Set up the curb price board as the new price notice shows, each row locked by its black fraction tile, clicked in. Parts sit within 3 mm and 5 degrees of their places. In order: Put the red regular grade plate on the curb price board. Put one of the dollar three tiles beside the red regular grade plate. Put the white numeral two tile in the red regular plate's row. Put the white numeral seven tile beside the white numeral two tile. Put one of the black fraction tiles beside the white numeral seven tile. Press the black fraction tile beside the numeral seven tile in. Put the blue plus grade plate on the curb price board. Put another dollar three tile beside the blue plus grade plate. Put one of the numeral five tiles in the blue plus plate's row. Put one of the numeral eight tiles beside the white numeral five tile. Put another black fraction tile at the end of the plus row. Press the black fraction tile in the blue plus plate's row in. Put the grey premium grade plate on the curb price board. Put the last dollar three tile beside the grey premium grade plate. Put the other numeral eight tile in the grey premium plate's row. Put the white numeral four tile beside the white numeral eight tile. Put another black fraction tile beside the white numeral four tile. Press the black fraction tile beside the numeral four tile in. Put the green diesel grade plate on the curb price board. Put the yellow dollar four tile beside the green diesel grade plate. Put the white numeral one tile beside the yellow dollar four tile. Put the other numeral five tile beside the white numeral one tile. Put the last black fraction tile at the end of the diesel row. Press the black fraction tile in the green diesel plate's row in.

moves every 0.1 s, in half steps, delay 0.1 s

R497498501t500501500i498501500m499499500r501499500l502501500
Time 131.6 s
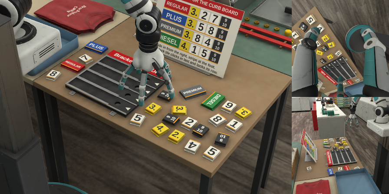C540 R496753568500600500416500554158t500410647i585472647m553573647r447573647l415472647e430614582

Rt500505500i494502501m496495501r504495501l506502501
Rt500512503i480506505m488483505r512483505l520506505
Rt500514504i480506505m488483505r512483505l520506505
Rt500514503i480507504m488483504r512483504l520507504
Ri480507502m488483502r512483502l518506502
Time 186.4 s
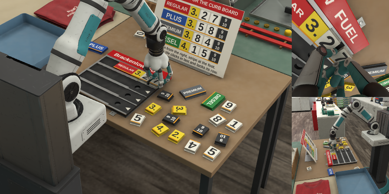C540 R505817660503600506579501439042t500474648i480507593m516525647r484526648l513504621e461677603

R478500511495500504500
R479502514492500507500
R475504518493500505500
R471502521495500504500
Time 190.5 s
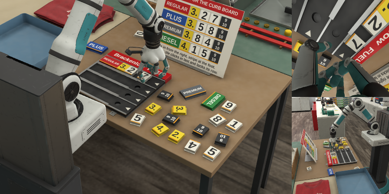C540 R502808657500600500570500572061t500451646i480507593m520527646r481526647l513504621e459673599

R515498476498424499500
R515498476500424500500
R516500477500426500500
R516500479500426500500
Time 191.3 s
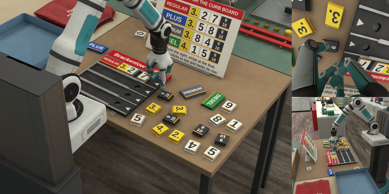C540 R509809647501600499464501593061t500451646i480507593m520527646r481526647l513504621e461672596

R514504478500428500500
R513508480498436499500
R510512485498450499500
R508512488500466500500
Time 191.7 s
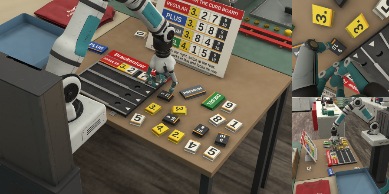C540 R512811643501600499423501563061t500451646i480507593m520527646r481526647l513504621e463673595

R504510493500484500500
R499506497500494500500
R498502499
hold
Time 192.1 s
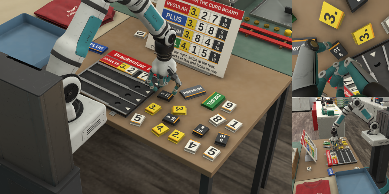C540 R513813642501600499416501554061t500451646i480507593m520527646r481526647l513504621e464674595

hold
R498510499
R497522501501498498500
R497526501
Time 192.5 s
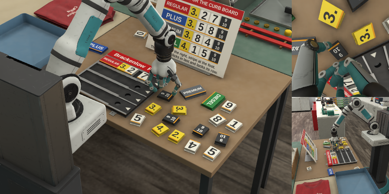C540 R512815642501600499415502553061t500451646i480507593m520527646r481526647l513504621e465675596

R498524499500498500500
R499518497
R501510498
R501502498
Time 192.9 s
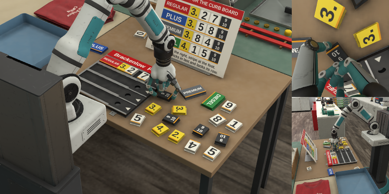C540 R512820642501600499415502552061t500451646i480507593m520527646r481526647l513504621e467677598

hold
hold
Rt500505502m497497500r502497499
hold
Rt500506502r502497500
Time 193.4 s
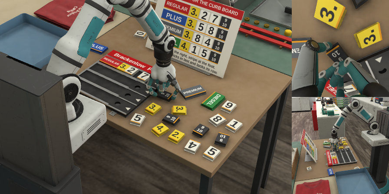C540 R512820642501600499415502552057t500453648i480507593m518525647r482525647l513504621e467677598

Rt500509500
Rt500510499
Rt500511499m500499500
Rt500511498m500497500r501498499
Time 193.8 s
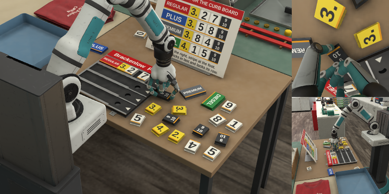C540 R512820642501600499415502552051t500461649i480507593m517525647r483525647l513504621e467677598

R498500499t500513497m500495499r501495498
Rt500515495m499493498r502493497
Rm499491497r501490497
Rt500515495m499490497r500489497
Rm500489497
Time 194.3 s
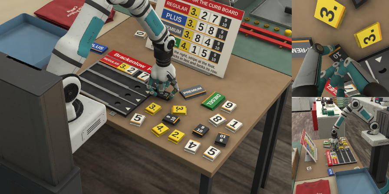C540 R512820642501600499415502552050t500463649i480507593m517526648r483526647l513504621e467677598

R501498498
R501484498
R499468497
R497454501501506498500
R495452504502514501500
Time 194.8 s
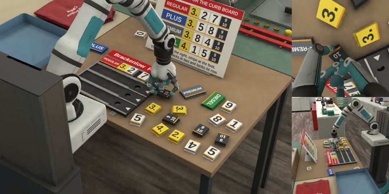C540 R512815642501600499415502553050t500463649i480507593m518525648r482525647l513504621e464674596

R494466512502530501500
R493482519503548499500
R490492524503562499500
R488494528504568500500
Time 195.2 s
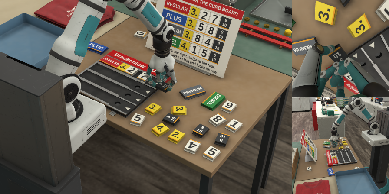C540 R511809646502600500433501574050t500463649i480507593m518525648r482525647l513504621e461672595

R487496529504570500500
R488498528504570500500
R486498527504570500500
R485498528506570501500
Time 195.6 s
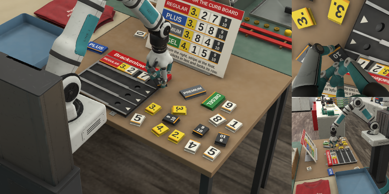C540 R509809652502600502473499596050t500463649i480507593m518525648r482525647l513504621e460673597

R487500529506568501500
R488502528505568503500
R489504526505566503500
R488504523505560503500
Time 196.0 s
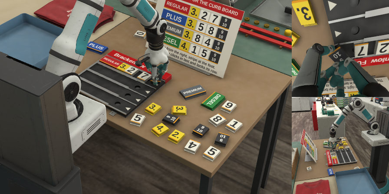C540 R505809659503600504531495595050t500463649i480507593m518525648r482525647l513504621e459674600

R491506518504546502500
R494506511504532502500
R498504504502516501500
R500502500
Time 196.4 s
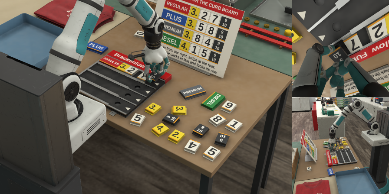C540 R504811663504600506558493581050t500463649i480507593m518525648r482525647l513504621e459675602

hold
hold
hold
R499508497500502500500
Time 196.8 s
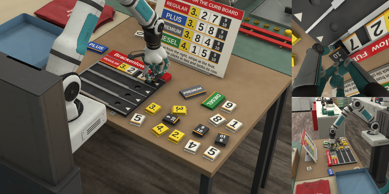C540 R504811663504600506559493580050t500463649i480507593m518525648r482525647l513504621e459676603

R499516497
R498516499
R495510502
R485504508
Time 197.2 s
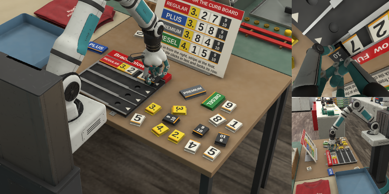C540 R503815664504600505560494580050t500463649i480507593m518525648r482525647l513504621e460677604

R477500515
R476500517
R476498517
R480498512
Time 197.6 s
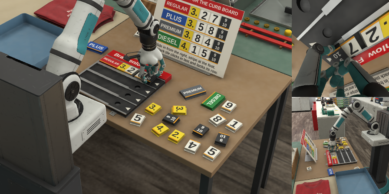C540 R499815667504600505560494580050t500463649i480507593m518525648r482525647l513504621e458677606

R490498506
R497502501499500502500
hold
R499502497
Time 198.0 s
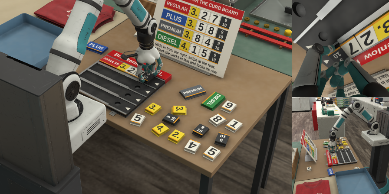C540 R497816668503600505560494580050t500463649i480507593m518525648r482525647l513504621e457678607

hold
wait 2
Rt500495499m503504500r497504500
Rt500492499
R501498498501500498500m502503499r498503499
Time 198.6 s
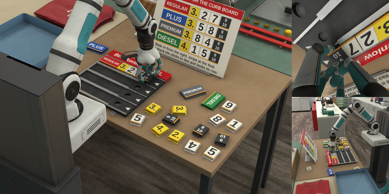C540 R496816668503600505560494580056t500459648i480507593m520527647r481527647l513504621e457678607

Rt500491500m502503500r498503500
Rt500492499
Rt500495499m501501500r499501500
Rt500499499
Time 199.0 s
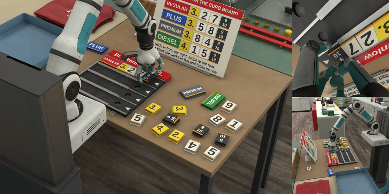C540 R497816668504600505560494580066t500450647i480507593m521530647r479530647l513504621e457678607

hold
Rt500501500
Rr499500500
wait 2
R500490496
R501484498
R505482503503500499500
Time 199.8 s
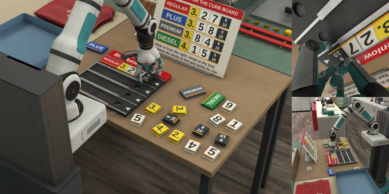C540 R497815668504600505560494580066t500451647i480507593m521529647r478530647l513504621e457678607

R510482512506500497500
R518484523511500492500
R523488530514500489500
R522494527512500490500
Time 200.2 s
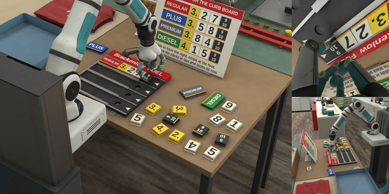C540 R500811673509599512559485579066t500451647i480507593m521529647r478530647l513504621e456676606

R517498520511500492500
R509504509
R504510502
R501512498
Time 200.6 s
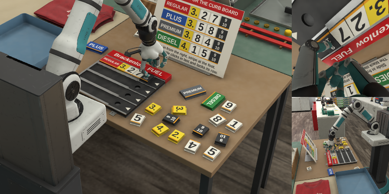C540 R503812676512598517559479578066t500451647i480507593m521529647r478530647l513504621e457677606

R501518498t500502500
R501522498t500503499
R501526498t500501500
R502524501
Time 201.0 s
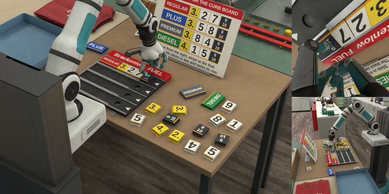C540 R502813676511598515559481579064t500453645i480507593m521529647r478530647l513504621e457678607

R504522502
hold
hold
R504514502
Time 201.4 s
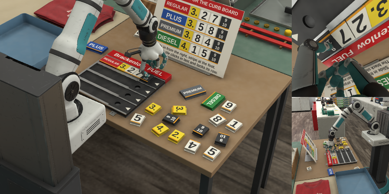C540 R502813676510598514559483579064t500454644i480507593m521529647r478530647l513504621e458679608

R504506502t500499501
R504494502t500500501
R497484505
R479476518502498496500
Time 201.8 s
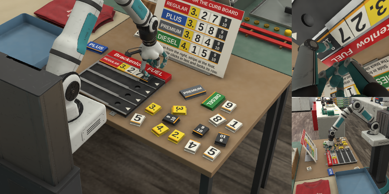C540 R502812677511598516559481578064t500453645i480507593m521529647r478530647l513504621e457678607

R457474536498498499500
R433478560496498503500
R417480578493496505500
R408484585492496507500
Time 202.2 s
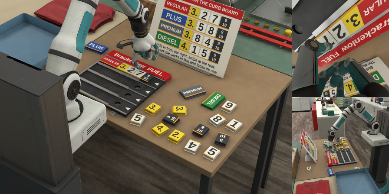C540 R489807690510599512557484580064t500453645i480507593m521529647r478530647l513504621e450679612

R406488586492496507500
R406494586493496505500
R405498588493496505500
R406504586492496507500
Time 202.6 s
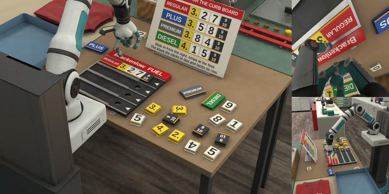C540 R471806707506600507556491582064t500453645i480507593m521529647r478530647l513504621e444684620

R408510585494496508500
R412518583495496506500
R418522575495496506500
R439524556495496504500
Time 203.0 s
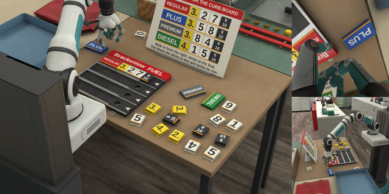C540 R448810728501600500553500585064t500453645i480507593m521529647r478530647l513504621e435704635

R461524536498498504500
R480518517
R494510503
R501504498
